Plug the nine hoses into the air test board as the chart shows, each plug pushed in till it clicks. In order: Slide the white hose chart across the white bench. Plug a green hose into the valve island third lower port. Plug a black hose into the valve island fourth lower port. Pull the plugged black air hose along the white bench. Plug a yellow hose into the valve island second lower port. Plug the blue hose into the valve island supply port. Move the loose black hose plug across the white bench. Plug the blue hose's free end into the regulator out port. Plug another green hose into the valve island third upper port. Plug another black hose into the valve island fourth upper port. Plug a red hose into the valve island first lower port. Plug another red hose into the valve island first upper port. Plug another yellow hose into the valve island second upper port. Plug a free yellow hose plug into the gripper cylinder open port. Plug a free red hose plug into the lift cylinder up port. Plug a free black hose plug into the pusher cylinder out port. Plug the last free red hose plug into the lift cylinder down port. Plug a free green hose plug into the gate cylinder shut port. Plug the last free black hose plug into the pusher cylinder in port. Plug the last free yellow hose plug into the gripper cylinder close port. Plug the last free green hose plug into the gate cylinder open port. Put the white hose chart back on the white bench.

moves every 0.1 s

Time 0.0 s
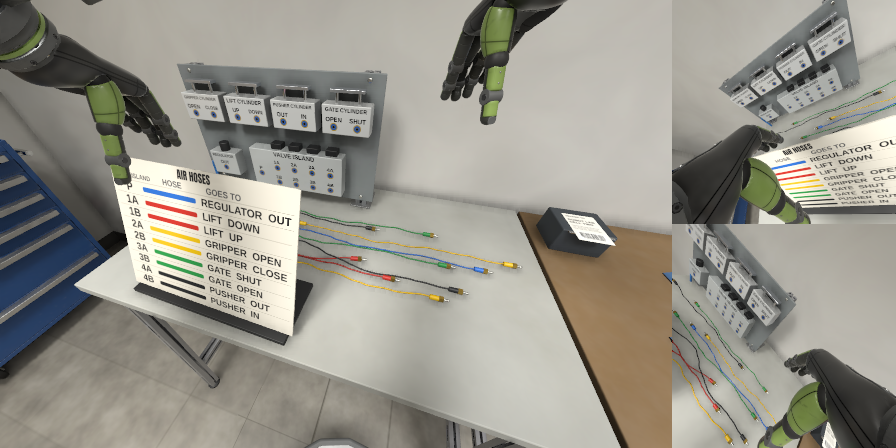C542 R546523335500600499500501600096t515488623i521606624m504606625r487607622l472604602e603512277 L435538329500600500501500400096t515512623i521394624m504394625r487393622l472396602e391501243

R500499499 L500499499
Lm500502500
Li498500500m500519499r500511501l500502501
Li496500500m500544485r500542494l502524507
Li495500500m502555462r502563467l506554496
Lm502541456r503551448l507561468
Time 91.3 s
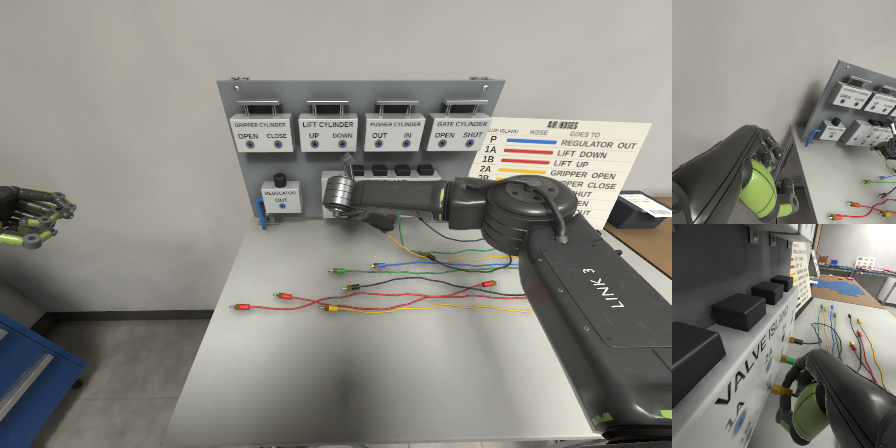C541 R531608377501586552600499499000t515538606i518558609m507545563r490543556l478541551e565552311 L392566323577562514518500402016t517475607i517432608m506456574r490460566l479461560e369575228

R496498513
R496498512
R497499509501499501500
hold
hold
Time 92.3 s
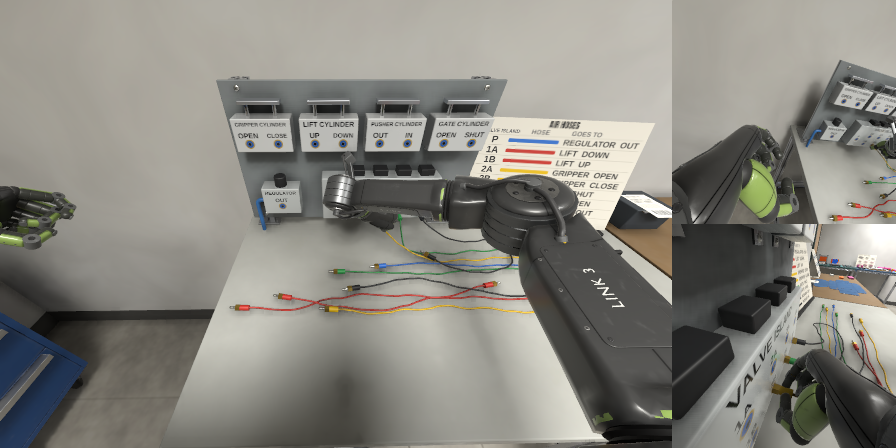C542 R531607377500585553600500499000t515538606i518558609m507545563r490543556l478541551e565551310 L392566322578562514518500402016t517475607i517432608m506456574r490460566l479461560e369575227

R501499497
hold
hold
Rt503512493i503487492
Rt499500500i500499500
Rt500498500i500502500
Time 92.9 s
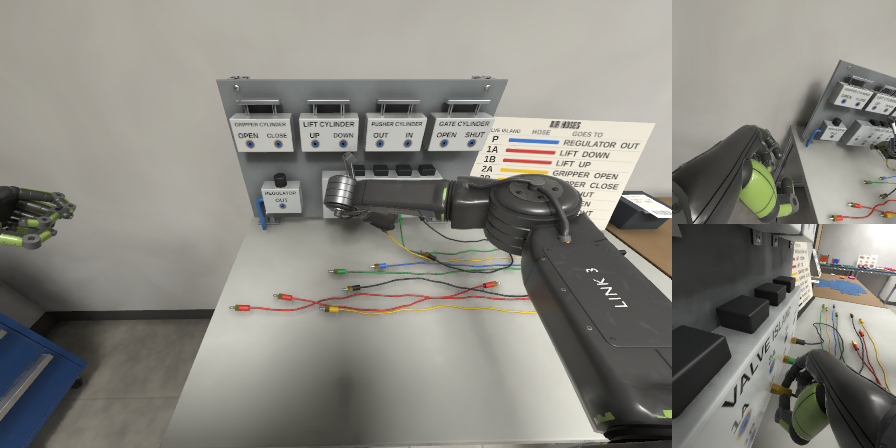C542 R531607376500585553600500500000t516537606i518559610m507545563r490543556l478541551e566551310 L392566322578562514518500402016t517475607i517432608m506456574r490460566l479461560e369575226

Rt499496500i499504500
Rt500491500i499510499m500499503r500499502l500499501
Rt501488501i499510498m500499506r500500504l500498505
Rt501492501i499506498r500499505
Rt501497500m499500506r500499503
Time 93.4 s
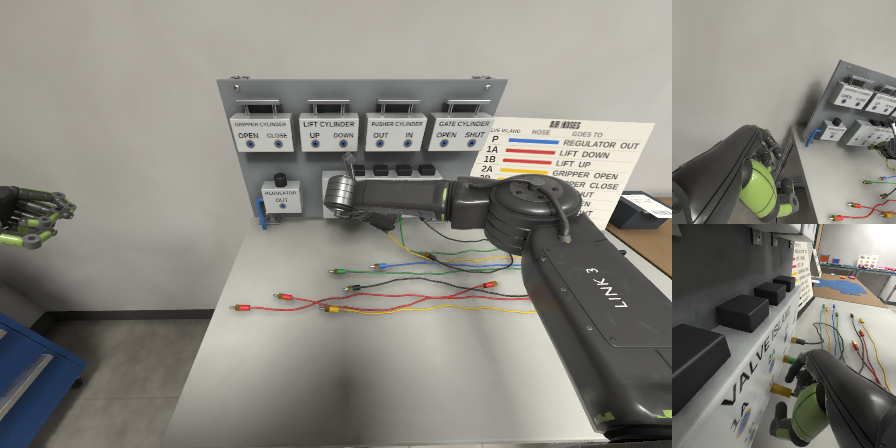C542 R531607376500585553600500500016t516525607i517570607m507544569r490542561l478539555e566551310 L392566322578562514518500402016t517475607i517432608m506456574r490460566l479461560e369575226

R501497498i500499500m499500505r500497504l501500502
R501494498m500500505l501500502
R501490495500497500500r500498503
R502486491500493500500i500499500r500500502l500500502
R503483485500488500500l500500502
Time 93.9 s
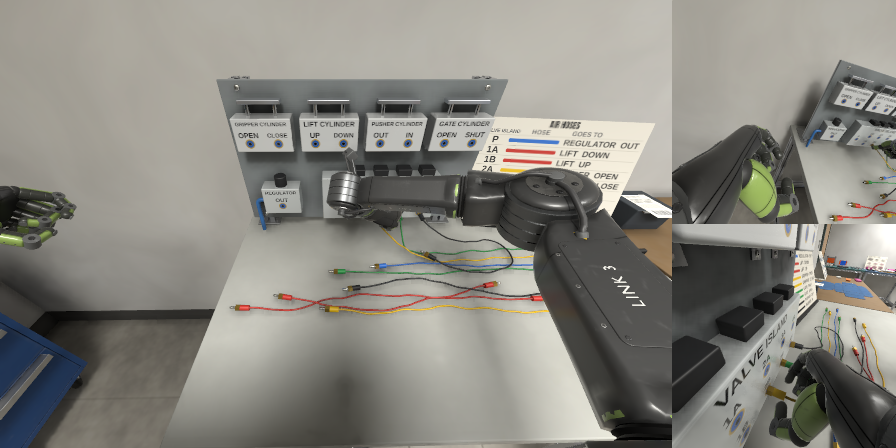C542 R531603374496585552600500508015t517526606i517568608m507544574r490540565l479539558e570548309 L392566322578562514518500402016t517475607i517432608m506456574r490460566l479461560e369575226

R503482480500482500500r500501501
R504484476500476500500r500501501
R504488473500473500500
R505495473500473500500
R505502474500473500500
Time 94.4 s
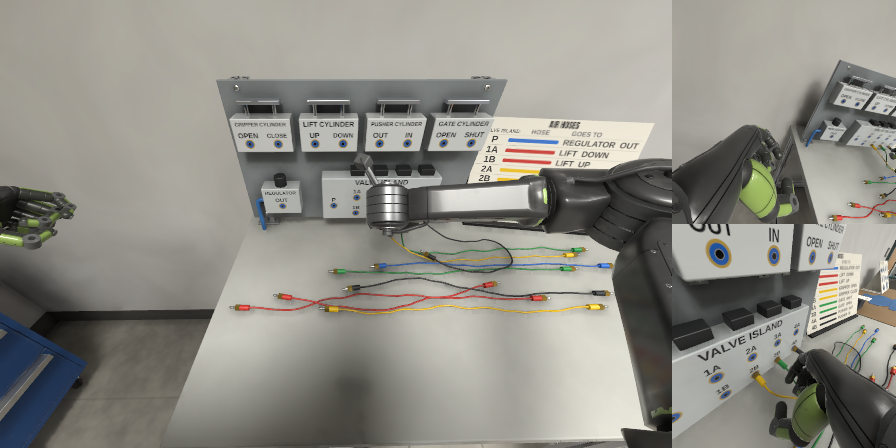C542 R532597360473585545586500552015t517526606i517568608m507544574r490540566l478539559e591542302 L392566322578562514518500402016t517475607i517432608m506456574r490460566l479461560e369575227

R506510474499472500500
R507515474499472500500
R507517476500472500500
R506518480500472500500
R505518485500472499500
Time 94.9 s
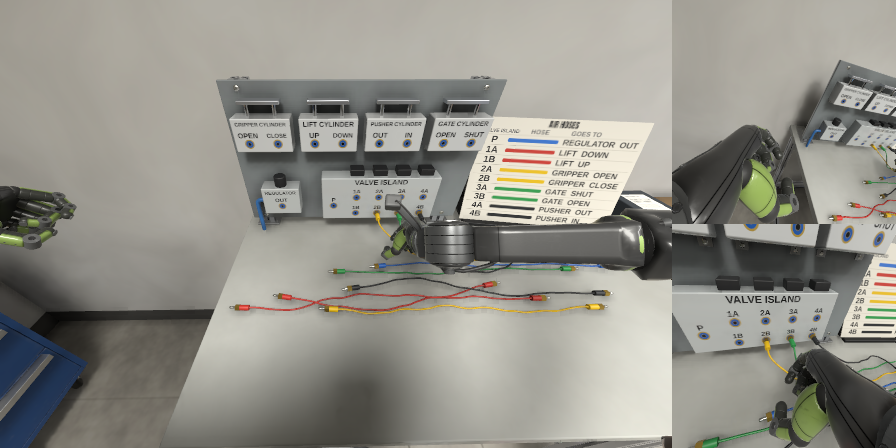C541 R533606347454585525547500588015t517526606i517568608m507544574r490541566l479539559e611547288 L392566322578562514518500402016t517475607i517432608m506456574r490460566l479461560e369575227

R504518492500473500500
R503518497499473500500e514502484
R503519500499472500500e508496490
R502516502500474500500e503495496
R502513502500479500500e500497500
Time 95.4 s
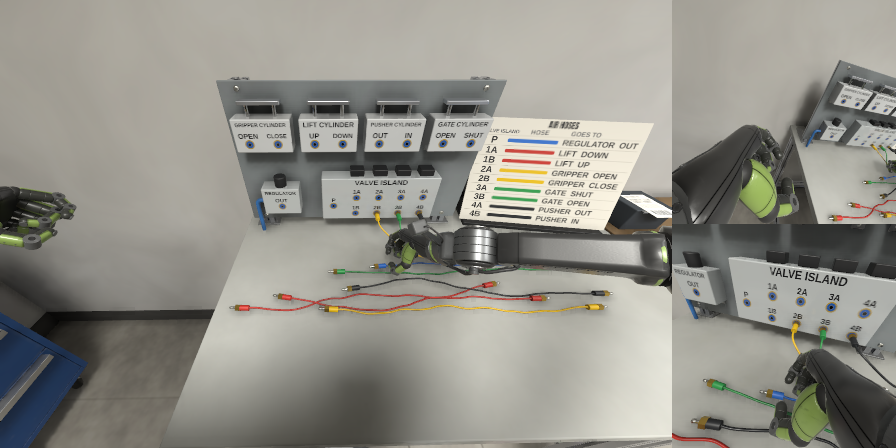C541 R533616345448585499499501600015t517526606i517568608m507544574r490541566l479539559e618548280 L392566322578562514518500402016t517475607i517432608m506456574r490460566l479461560e369575227

R501509502500486500500e497499503
R501503501501493500500e498500502
hold
hold
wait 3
R502499499
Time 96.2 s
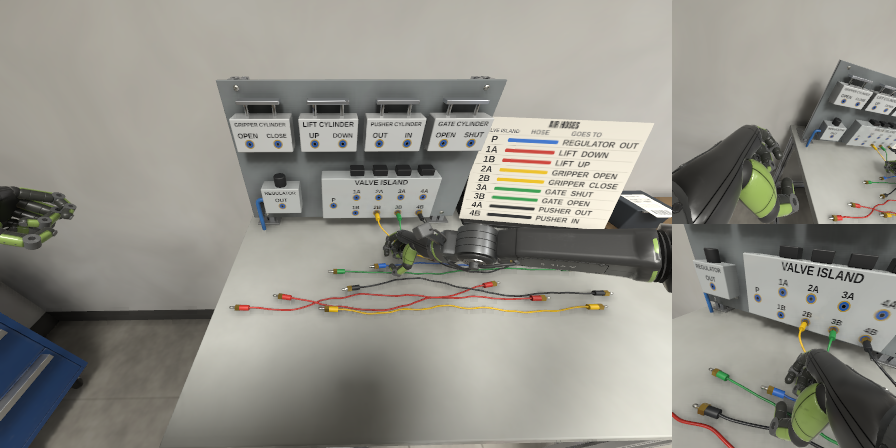C542 R533618345448585495489500599015t517526606i517568608m507544574r490541566l479539559e617548281 L392566322578562514518500402016t517475607i517432608m506456574r490460566l479461560e369575227

hold
hold
hold
R500500500
R499501501
R499502502500501500500
